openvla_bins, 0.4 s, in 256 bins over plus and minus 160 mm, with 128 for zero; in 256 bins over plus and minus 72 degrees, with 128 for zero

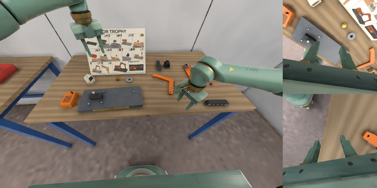R 222 47 493, 0 63 78, -50 -67 54, 52. L -222 -207 464, 1 63 78, 85 -42 33, 52. Base. Camera 479, 0 -63 -78

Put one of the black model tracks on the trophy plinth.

128 128 128 128 128 128 120 128 128 128 128 128 128 120 149 128 121
